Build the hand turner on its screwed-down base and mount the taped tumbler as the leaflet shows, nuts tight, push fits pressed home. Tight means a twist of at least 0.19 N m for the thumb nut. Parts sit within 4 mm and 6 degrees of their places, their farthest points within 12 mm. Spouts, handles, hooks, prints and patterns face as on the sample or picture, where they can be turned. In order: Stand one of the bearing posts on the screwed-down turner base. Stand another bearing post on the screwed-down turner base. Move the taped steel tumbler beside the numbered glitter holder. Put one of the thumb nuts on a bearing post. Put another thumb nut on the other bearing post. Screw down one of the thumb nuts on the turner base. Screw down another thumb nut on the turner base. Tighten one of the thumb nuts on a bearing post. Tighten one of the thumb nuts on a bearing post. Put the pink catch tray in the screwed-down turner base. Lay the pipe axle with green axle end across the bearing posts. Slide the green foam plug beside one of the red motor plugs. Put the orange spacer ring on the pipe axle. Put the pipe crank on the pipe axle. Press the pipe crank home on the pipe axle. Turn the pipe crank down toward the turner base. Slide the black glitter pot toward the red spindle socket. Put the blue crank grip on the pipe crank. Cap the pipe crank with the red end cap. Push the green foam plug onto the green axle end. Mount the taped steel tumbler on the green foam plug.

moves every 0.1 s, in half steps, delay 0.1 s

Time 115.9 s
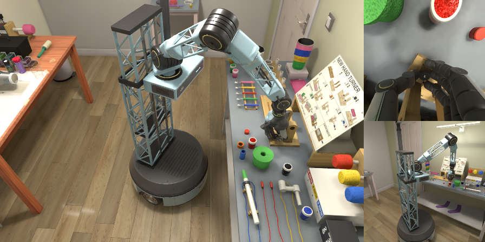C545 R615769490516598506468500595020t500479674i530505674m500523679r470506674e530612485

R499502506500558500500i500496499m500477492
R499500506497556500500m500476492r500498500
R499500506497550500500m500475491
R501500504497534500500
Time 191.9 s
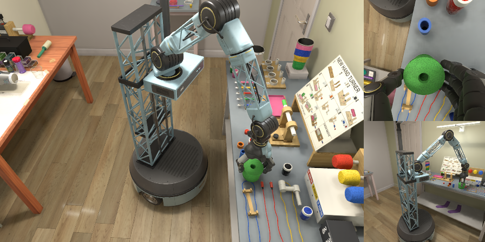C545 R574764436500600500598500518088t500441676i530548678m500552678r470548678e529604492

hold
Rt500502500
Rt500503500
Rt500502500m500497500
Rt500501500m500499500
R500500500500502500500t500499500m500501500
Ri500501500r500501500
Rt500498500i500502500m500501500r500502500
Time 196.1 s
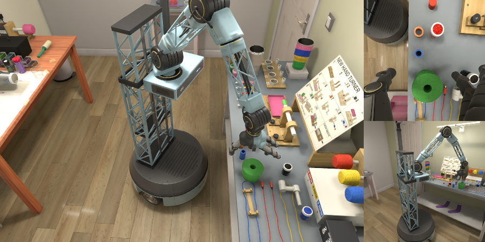C545 R570754456512597523598492481134t500420676i530624657m500577678r470625657e516595495

R471540612547560485500t500507500m500490500
R475546598540552488500t500506500m500490500
R480538573531540490500t500506500m500489500
R490522542519522495500t500507500m500489500
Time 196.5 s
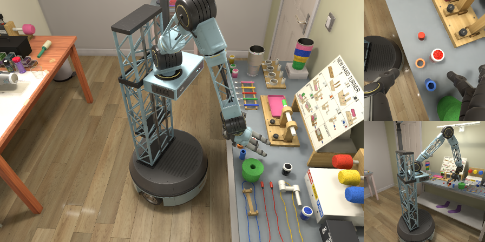C545 R565762476531587539584494446114t500428676i530624657m500565678r470625657e505599485

Rt500508500m500488500
Rt500508499m500488500
Rt500509500m500488500
Rt500509500m500488500
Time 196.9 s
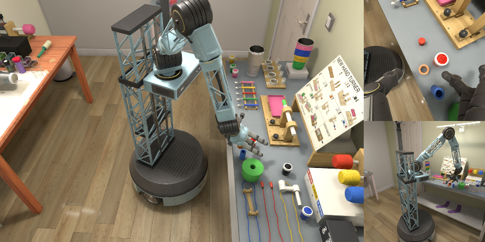C545 R565763478534585541582495443091t500436676i530624657m500551678r470625657e503600483

Rt500509500m500488500
Rt500509500m500488500
Rt500509500m500495500
Rt500509500m500495500
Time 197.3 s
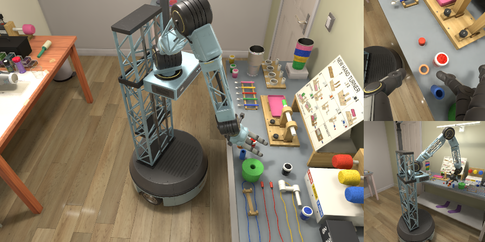C545 R565763478534585541582495443069t500446676i530624657m500538678r470625657e503600483

R500502500t500510500m500497500
R505524506t500511500
R511548514500500497500t500512500
R514558517t500501500i500500501m500496500r500499501
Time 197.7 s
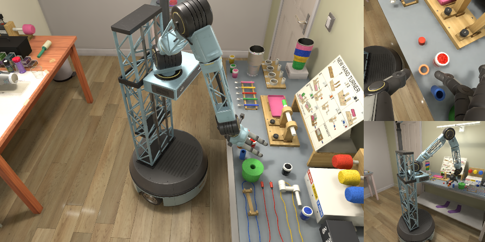C545 R566767479534585541582495443055t500457676i530624657m500535678r470625657e504604479

R511552514t500503499i500498502m500492498r500495504
R509536511t500502500i500500501m500500501r500501500
R506522508t500502500m500501500r500501499
R503508503t500504500i500499501m500498500r500501500
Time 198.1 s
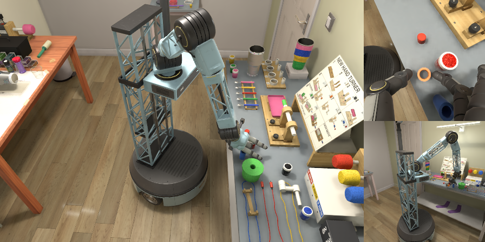C545 R568775481534584542582495443050t500460676i530624657m500532678r470623658e506610474

Rt500504500i500500499m500502500r500501499
Rt500504500
Rt500504500i500502499
Rt500504500
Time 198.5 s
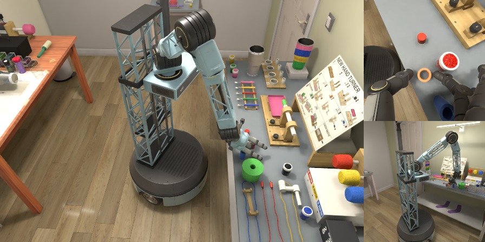C545 R568775481534584542582495443049t500462676i530624657m500534678r470624657e506610474

Rm500497500
Rt500506500m500493500
Rt500509500m500490500
Rt500512500m500488500
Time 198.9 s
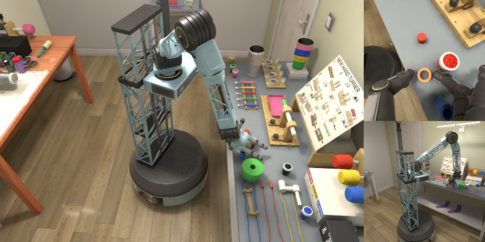C545 R568775481534584542582495443040t500465676i530625657m500528678r470624657e506610474

Rt500512500m500495500
Rt500507500m500495500
Rt500503499i500498501m500493498r500499501
Rt500507497i500493506m500483494r500495505
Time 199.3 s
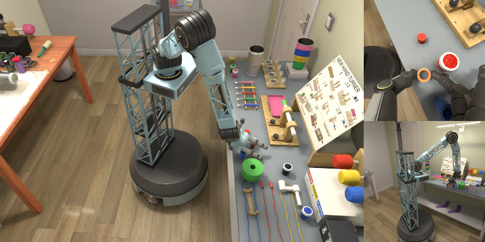C545 R568775481534584542582495443030t500471676i530624657m500524679r470624657e506610474

Rt500513495i500493506m500476490r500493506
R502500499500502500500i500492506m500478491r500493506
R500480500t500515495i500492506m500478491r500492506
R499456498504506502500t500513496i500492506m500481493r500492506
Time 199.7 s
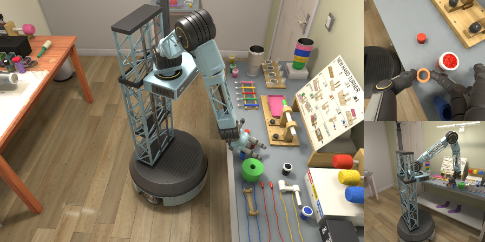C545 R568775481534584542582495442027t500471676i530615664m500522678r470617664e506609475

R496436498516520507500t500509498i500492505m500487496r500492506
R496432495531538516500t500507498i500492505m500490497r500492505
R502436490545550523500t500508498i500492505m500487496r500492505
R510438487551556528500t500510497i500492505m500485495r500493504
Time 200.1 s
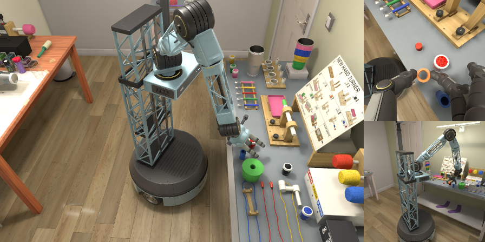C545 R568762481537579548567514427028t500471676i530606671m500522678r470607670e505602481

R523440484555556532500t500511497i500492505m500483494r500493504
R536442481558554535500t500513496i500493504m500481493r500494503
R549446478557550538500t500514496m500478492r500495502
R559452474556546539500t500515495i500498501m500477491r500496502
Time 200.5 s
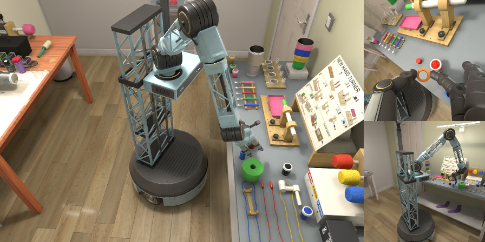C545 R574750477541567562529555421027t500471676i530598676m500522678r470599674e511604482

R571458473556542542500r500496502
R578466472555538545500r500496502
R587476470555536548500
R591486472553532549500
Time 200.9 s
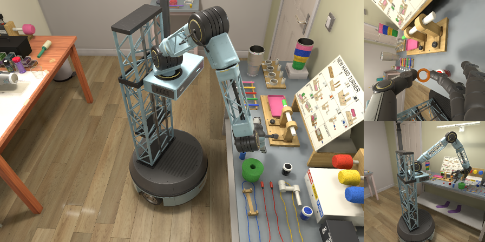C545 R589742472540554574489583445027t500472676i530597676m500522678r470595676e521613479

R594496472552528550500
R594504472550524555500
R593512475550520557500
R592520476548518559500
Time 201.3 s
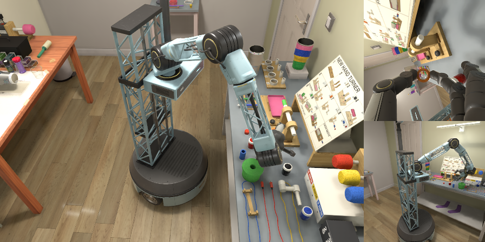C545 R607741467536541584450584480027t500472676i530597676m500522678r470595677e535630474

R585530477544514560500
R576538482541510559500
R567542487538508559500
R556544493534506557500
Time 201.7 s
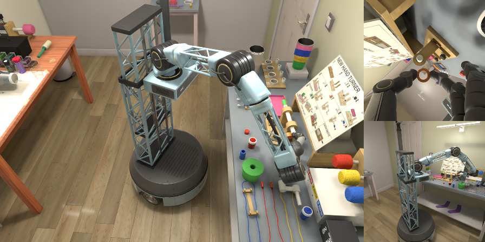C545 R622747463527529592419558506027t500472676i530597676m500522678r470595677e547655471

R547542503530502553500
R530534514522502536500e516580494
R515520524e502526496
R502504519e492492496
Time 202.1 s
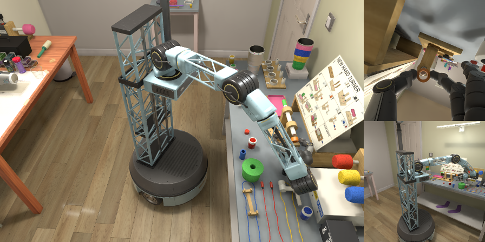C545 R629754465522521595407534514027t500472676i530597676m500522678r470595677e552671470

Rt500511496i500499500m500482493e493490498
R501502502t500507498m500488496r500499500
Rt500506499i500499500m500489497
Ri500498500
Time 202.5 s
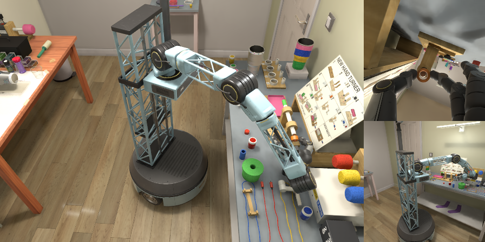C545 R629754466522521595407534514028t500471676i530596676m500522678r470594677e551670470

R500500503498500501500r500501500
R501502504497500503500t500507498
R502502506496500501500
R503502510
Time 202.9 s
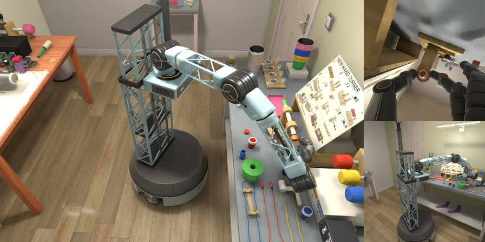C545 R629754467522522595407534514028t500471676i530594676m500522678r470595677e552669470

R501500514
R501500514
R502498512
R501498504
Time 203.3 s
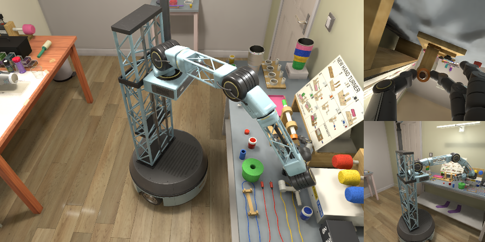C545 R629754470522523595407534514028t500471676i530594676m500522678r470595677e552667471

R501494502
R499494498
R499494498
hold
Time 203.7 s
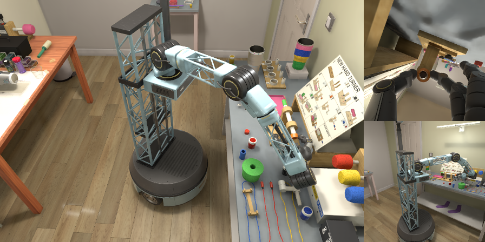C545 R629753470522523595407534514028t500471676i530594676m500522678r470595677e552666471

R501498502498500501500
R501496504491500502500
R501494507483500501500
R501490507473500502500i500501500
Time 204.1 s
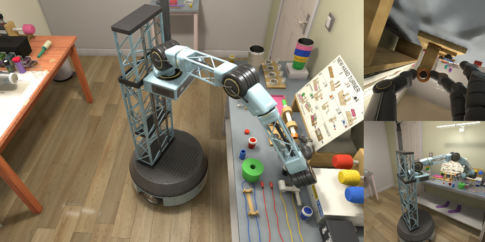C545 R629753470522528593407534512028t500471676i530594676m500522678r470595677e552662473

R499492506466500502500t500509497m500486495
R499490506464498504500t500510497m500484494
R499490508468498503500t500512497m500482493
R499494506478500502500t500513496m500479492
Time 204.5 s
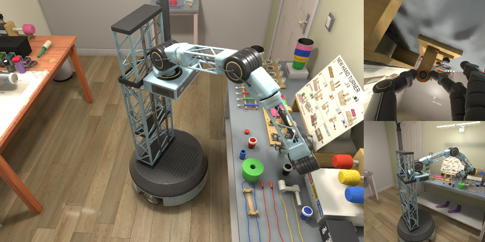C545 R629752471521548585406534504028t500471676i530595676m500522678r470595677e554647480

R499496506488500502500t500514496m500477491
Rt500512497i500499500m500481493
Rt500507498i500499501m500488496r500499500
R500500500498500501500t500506498m500489496
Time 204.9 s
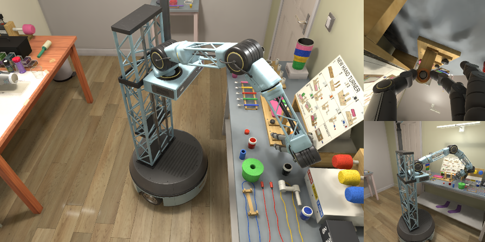C545 R629751472521553582406534502028t500471676i530594676m500522678r470594677e554643482

hold
hold
R501500502506498498500
R503500503510496497500
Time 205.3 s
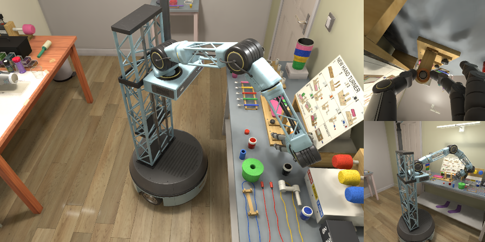C545 R630751472521552583406534502028t500471676i530594677m500522678r470594677e554643482

R503502513
R502500524
R501498533
R501498530
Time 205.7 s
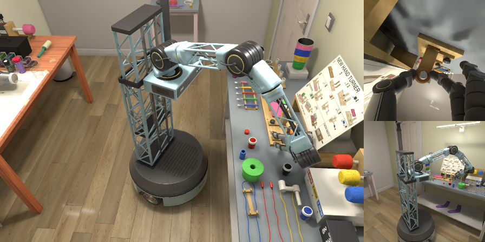C545 R630751476520549585406535502028t500471676i530594677m500522678r470594677e555644482

R502500522
R501500514
R501500507
hold
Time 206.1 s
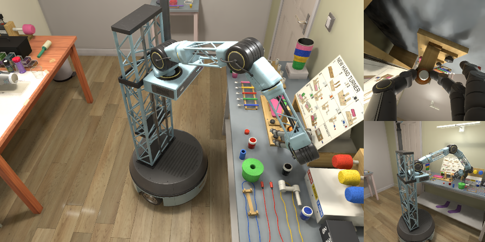C545 R630751479520549585406535502028t500471676i530594677m500522678r470594677e555642484

hold
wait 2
Rt500504499m500495498
Rt500501500m500499500
Rt500499500m500501500
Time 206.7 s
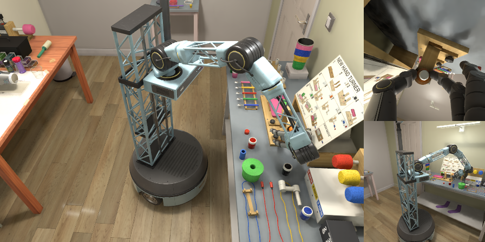C545 R630751479520549585406535502029t500471676i530594677m500523678r470594677e555642484

hold
Rt500498500
Rm500501500
Rt500494500i500502499m500505500r500502499
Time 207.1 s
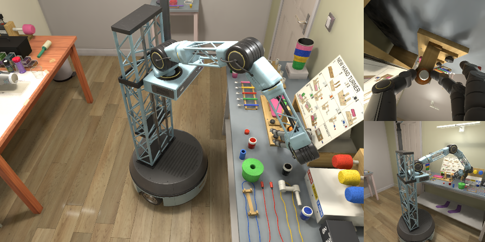C545 R630751479520549585406535502032t500469676i530594677m500524678r470594677e555642484

Rt500492500i500516491m500511500r500516492
R497496484498500501500t500498500i500517491m500504500r500517491
R491484448494496499500t500498500i500517490m500504500r500517490
R476478408483490496500t500496500i500516489m500505500r500515489
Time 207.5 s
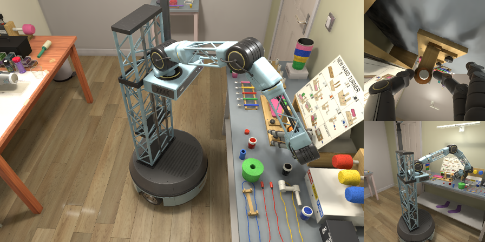C545 R630750476519550584406534501044t500464676i530610668m500531678r470609669e555643483

R460484385466482494500t500492500i500513490m500508500r500514489
R448496377452476493500t500489500i500510492m500511500r500511492
R447502375447470492500t500488500m500511500
R450506373444468492500t500487500i500503497m500512500r500503498
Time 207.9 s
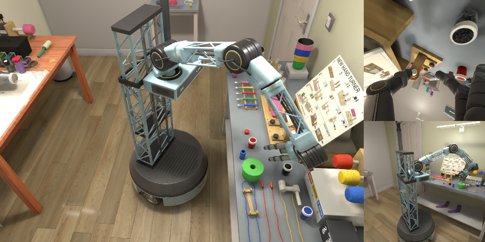C545 R620749452510571570410536477064t500454676i530623659m500541679r470624658e552640482

R457512369442468493500t500487500m500512500
R467516369441470491500t500487500m500512500
R477522369441470491500t500487499i500504497m500512499
R487528368441470491500t500487499m500512499
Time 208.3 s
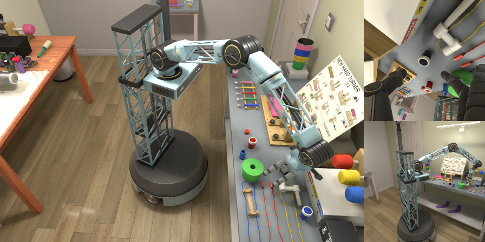C545 R613752425504592539420526447092t500440676i530622660m500556679r470624658e552638483

R498534369441468491500t500489500i500503497m500511500
R508540371441470491500t500493500m500507500
R514542372441470491500t500498500
R517542382447472492500r500501499
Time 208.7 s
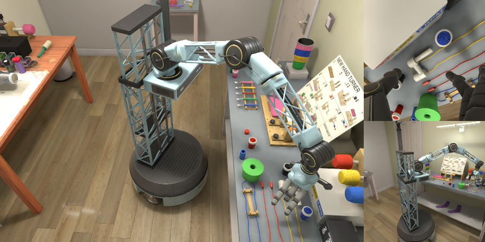C545 R614759398505600503434506425111t500431676i530625657m500566678r470624658e554641484

R516536404456478494500
R512526433469486494500
R507512468482494497500
hold
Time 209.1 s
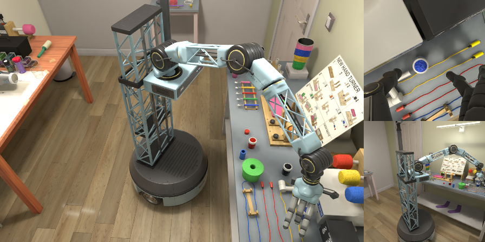C545 R616765383508598483443491418111t500432676i530625657m500566678r470623658e556645483

hold
hold
hold
hold
R501502502
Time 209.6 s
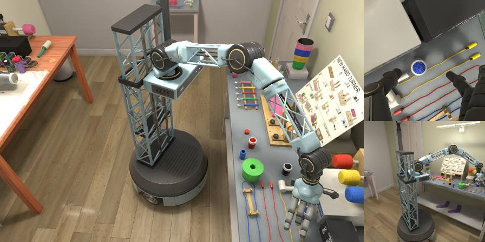C545 R616765383508598482443489418111t500432676i530625657m500566678r470623658e556644483

hold
hold
hold
R500506500
R501512502
